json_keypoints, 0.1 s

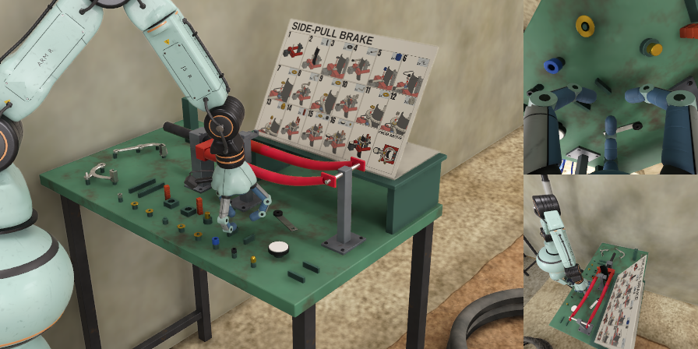R 297 -344 24, 10 -3 -99, 99 7 10, 44, tips 0 -30 132, 26 15 133, -26 15 133. Base. Camera -912 -1121 826, 78 46 -43, 50 -87 -3
{"arm": {"points": [284.6, -340.6, 143.4, 264.7, -346.0, 20.9, 328.6, -341.8, 27.3], "thumb": [0.0, -30.1, 132.4], "index": [26.4, 14.9, 132.8], "middle": [-26.1, 15.3, 132.6]}, "base": [0.0, 0.0, 0.000]}

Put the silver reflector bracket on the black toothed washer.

{"arm": {"points": [280.7, -342.1, 150.6, 258.1, -347.2, 26.9, 333.2, -343.6, 36.3], "thumb": [0.0, -35.1, 137.9], "index": [33.9, 19.9, 140.8], "middle": [-34.1, 19.3, 140.6]}}
